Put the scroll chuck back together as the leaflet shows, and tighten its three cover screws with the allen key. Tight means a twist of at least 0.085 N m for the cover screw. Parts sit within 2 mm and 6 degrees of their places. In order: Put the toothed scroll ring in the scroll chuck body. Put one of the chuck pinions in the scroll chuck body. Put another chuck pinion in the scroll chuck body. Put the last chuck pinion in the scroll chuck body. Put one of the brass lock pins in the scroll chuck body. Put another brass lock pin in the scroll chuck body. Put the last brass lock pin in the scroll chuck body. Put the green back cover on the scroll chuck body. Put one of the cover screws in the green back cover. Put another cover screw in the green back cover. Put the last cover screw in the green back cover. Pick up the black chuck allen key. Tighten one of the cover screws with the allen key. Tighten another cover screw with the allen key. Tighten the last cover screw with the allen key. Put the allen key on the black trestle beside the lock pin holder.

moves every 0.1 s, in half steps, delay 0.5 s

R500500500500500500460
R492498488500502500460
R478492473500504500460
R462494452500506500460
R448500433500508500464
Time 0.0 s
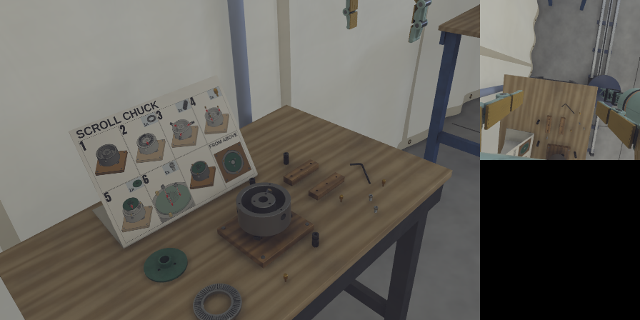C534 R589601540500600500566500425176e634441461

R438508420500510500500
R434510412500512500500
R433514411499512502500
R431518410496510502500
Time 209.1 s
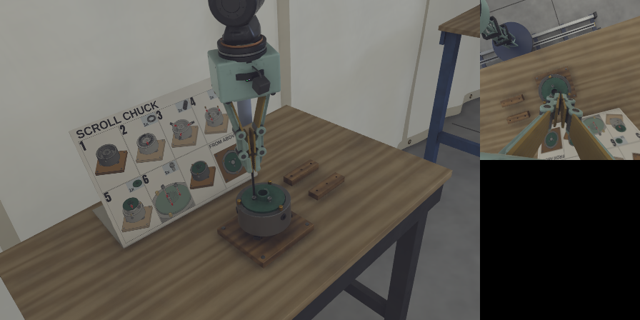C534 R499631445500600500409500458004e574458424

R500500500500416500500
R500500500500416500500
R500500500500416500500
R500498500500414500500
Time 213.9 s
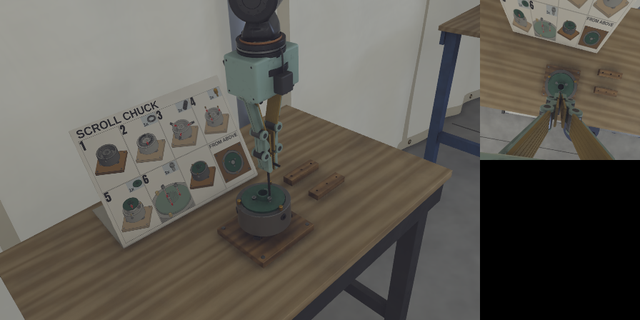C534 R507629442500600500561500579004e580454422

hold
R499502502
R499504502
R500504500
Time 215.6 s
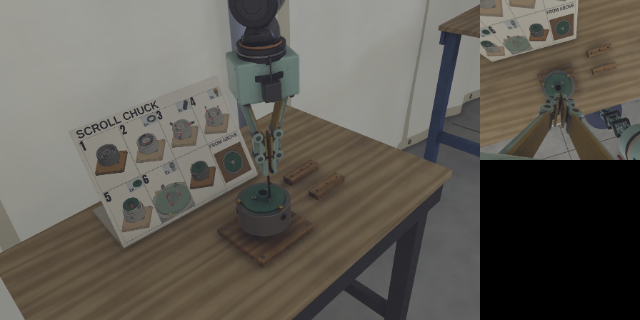C534 R507631442500600500599500512004e579455423

R500502500500584500500
R500502500500584500500
R500502500500584500500
R500502500500582500500
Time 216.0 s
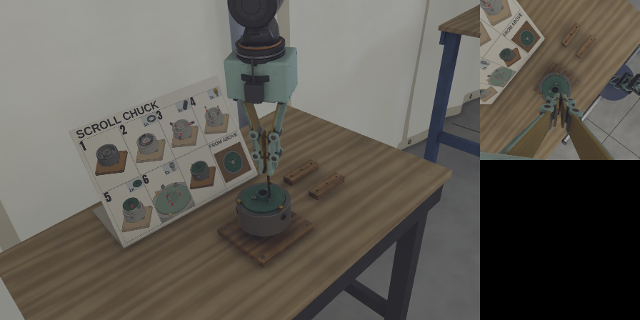C534 R507631442500600500589500454004e578455423

R500502500500582500500
R500502500500582500500
R500502500500584500500
R500504500501584498500
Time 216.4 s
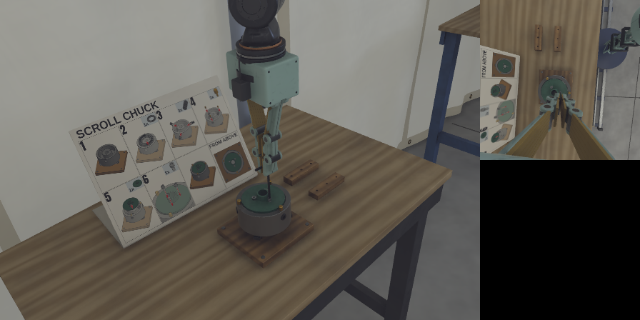C534 R507631442500600500547500411004e578455423

R500504500501584498500
R500504500500582500500
R502504501500582500500
R500504500500584500500
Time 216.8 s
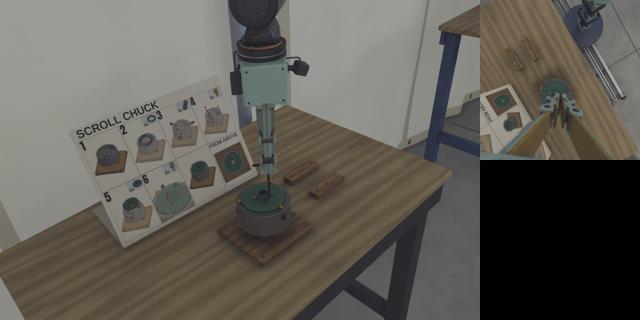C534 R507631442500600500481500402004e579455423

R500504500500584500500
R500504500500582500500
R500504500500582500500
R500504500498584499500
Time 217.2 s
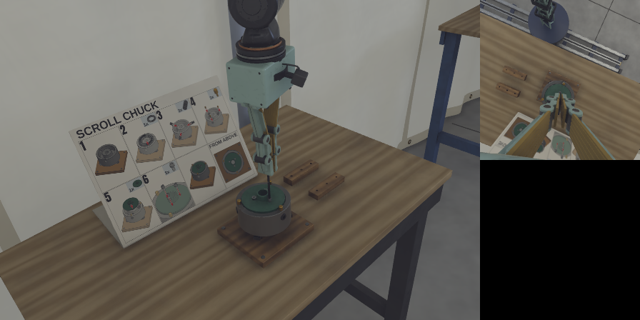C534 R507631442500600500434500425004e578455423

R500504500500584500500
R500504500500582500500
R500504500500582500500
R500504500500584500500
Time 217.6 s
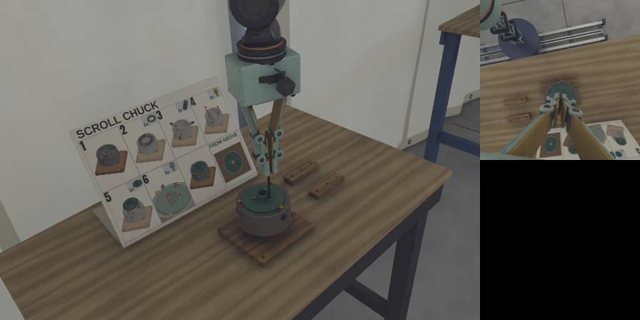C534 R507631442500600500403500476004e578455423

R500504500500584500500
R500504500500582500500
R500504500500582500500
R500504500500584500500
